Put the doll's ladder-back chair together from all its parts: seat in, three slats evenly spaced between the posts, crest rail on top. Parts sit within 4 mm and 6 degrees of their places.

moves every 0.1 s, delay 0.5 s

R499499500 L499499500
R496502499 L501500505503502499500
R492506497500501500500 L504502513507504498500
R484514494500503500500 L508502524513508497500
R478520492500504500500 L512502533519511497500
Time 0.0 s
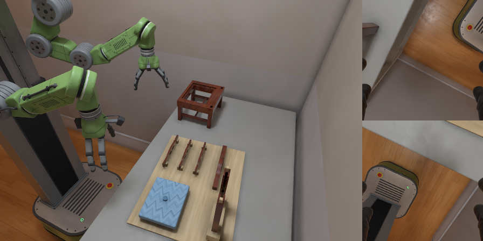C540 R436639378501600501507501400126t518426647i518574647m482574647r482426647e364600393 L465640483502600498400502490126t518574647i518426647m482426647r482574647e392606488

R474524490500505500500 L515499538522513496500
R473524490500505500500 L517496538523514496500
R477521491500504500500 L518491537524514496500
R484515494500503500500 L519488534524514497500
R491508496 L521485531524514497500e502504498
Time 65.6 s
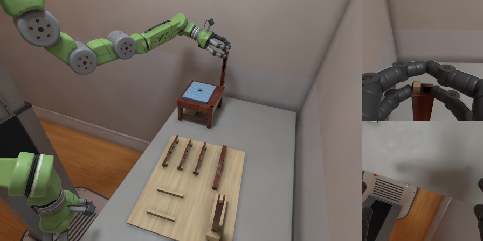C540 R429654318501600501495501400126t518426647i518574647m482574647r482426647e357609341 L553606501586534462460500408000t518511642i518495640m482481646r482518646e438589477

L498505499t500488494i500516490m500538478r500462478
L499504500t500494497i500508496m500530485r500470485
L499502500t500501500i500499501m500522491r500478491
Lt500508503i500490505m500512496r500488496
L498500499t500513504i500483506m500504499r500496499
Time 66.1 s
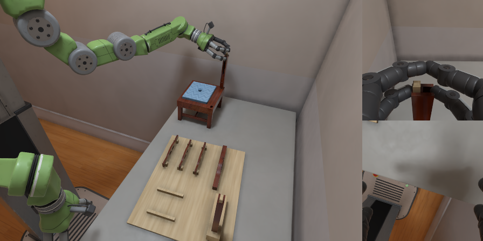C540 R429654318501600501495501400126t518426647i518574647m482574647r482426647e357609341 L553609500586534462460500408000t518508640i518498638m482482645r482518646e438591477

Lt500504502i500494503m500513496r500487496
Lt500487494i500516491m500530486r500470485
Lt500473486i500534478m500543474r500457473
Lt500478488i500529481
Lt500486492i500520487m500542474
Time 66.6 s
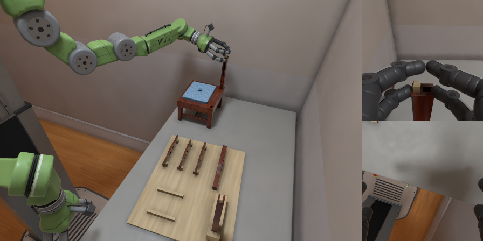C540 R429654318501600501495501400126t518426647i518574647m482574647r482426647e357609341 L553610501586534462460500408010t518516643i518489643m482481646r482519646e438591477

Lt500492496i500512494m500534482r500466482
Lt500498499i500503499m500526488r500474488
Lt500505502i500495503m500517494r500483494
Lt500511504i500486506m500507498r500493498
Lt500512504i500483506m500504499r500496499
Lt500496498i500505498m500522491r500478491
Lt500479490i500527484m500537480r500463479
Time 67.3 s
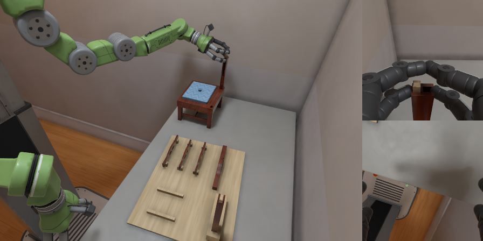C540 R429654318501600501495501400126t518426647i518574647m482574647r482426647e357609341 L553610501586534462460500408000t518508641i518497639m482482646r482518646e438591477

Lt500474486i500535478m500543473r500457473
Lt500484491i500522485
Lt500492496i500512493m500535481r500466481
Lt500498499i500503499m500526488r500474488
Lt500505502i500494503m500517494r500483494
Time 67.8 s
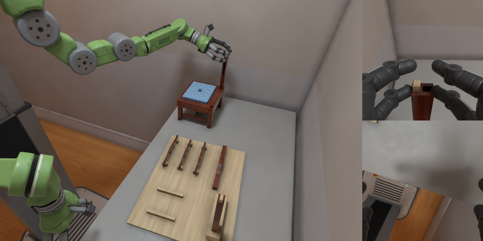C540 R429654318501600501495501400126t518426647i518574647m482574647r482426647e357609341 L553610501586534462460500408000t518509640i518496639m482481646r482518646e438591477

Lt500511504i500486506m500507498r500493498
Lt500512504i500484506m500504499r500496499
Lt500496499i500505498m500522491r500479491
Lt500479490i500527484m500537479r500463479
Lt500474486i500534478m500543473r500457473
Lt500484491i500522486m500542474
Lt500492496i500512494m500535482r500466482
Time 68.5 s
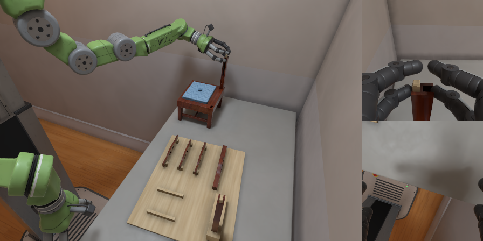C540 R429654318501600501495501400126t518426647i518574647m482574647r482426647e357609341 L553610501586534462460500408016t518518644i518486644m482480646r482519646e438591477

Lt500498499i500503499m500526488r500474488
Lt500505502i500494503m500517494r500483494
Lt500511504i500485506m500507498r500493498
Lt500512504i500483506m500504499r500497499
Lt500509503i500487505m500503499r500498499
Lt500508502i500489503m500498500r500503500
Lt500508501i500490502m500493500r500507500
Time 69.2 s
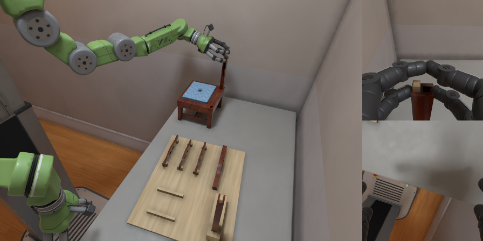C540 R429654318501600501495501400126t518426647i518574647m482574647r482426647e357609341 L553610500586534462460500408000t518510641i518496639m482481646r482518646e438591477

Lt500507501i500491501m500492500r500508500
Li500495500
hold
L493496502
L486493505t500502500i500498500m500498500r500502500
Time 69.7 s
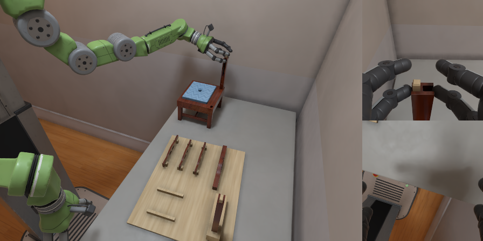C540 R429654318501600501495501400126t518426647i518574647m482574647r482426647e357609341 L553611501586534462460499408033t518525646i518476646m482478646r482522646e438591477

L476491502i500497500m500497500r500503500
L469492495i500498500
L474498478
L487505460500500500500
L496511448
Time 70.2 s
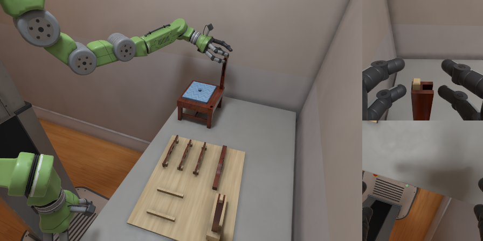C540 R429654318501600501495501400126t518426647i518574647m482574647r482426647e357609341 L551610501586534462460500408043t518530646i518471647m482472646r482528646e437592477

L499513445500500500500
L498513446
L496513447499499499500
L495512447
L494512446
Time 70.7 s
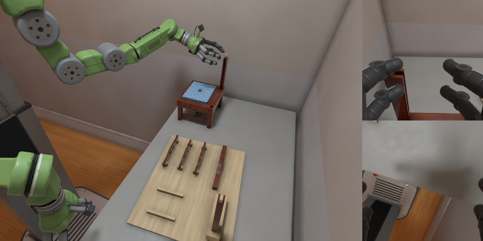C540 R429654318501600501495501400126t518426647i518574647m482574647r482426647e357609341 L542610488586534463461500408046t518531646i518469647m482469646r482531647e427601466

L493512446500500500500
L492513447
L490513447500500500500
L489512448
L488512448500499500500
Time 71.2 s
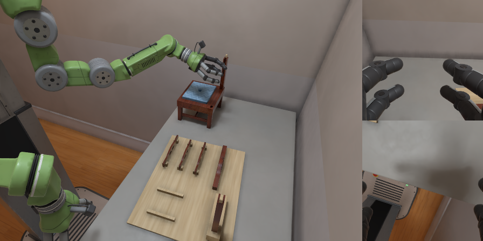C540 R429654318501600501495501400126t518426647i518574647m482574647r482426647e357609341 L541617460587534464462499407046t518531646i518469647m482469646r482531647e418610450

L488512448
L487513447
L486513448500500499500
L486512449
L485513449499499500500
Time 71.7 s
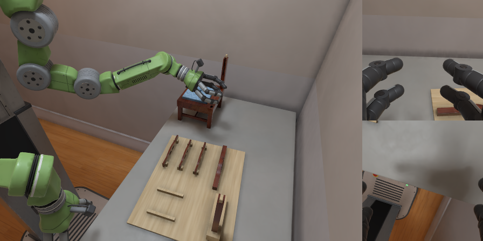C540 R429654318501600501495501400126t518426647i518574647m482574647r482426647e357609341 L537625433587535466464500407046t518531646i518469647m482469646r482531647e407614440

L485512449
L484513449
L484512449500500499500
L483513449
L483513449500499500500
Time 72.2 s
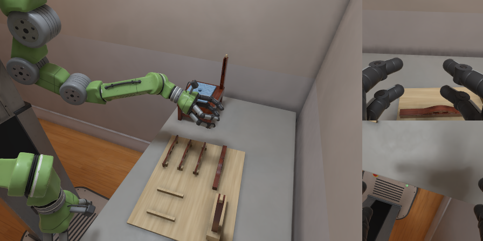C540 R429654318501600501495501400126t518426647i518574647m482574647r482426647e357609341 L531632406588535467465500406046t518531646i518469647m482469646r482531647e399616434

L483513449
L484512450
L484513450
L484513450500499500500
L483513450
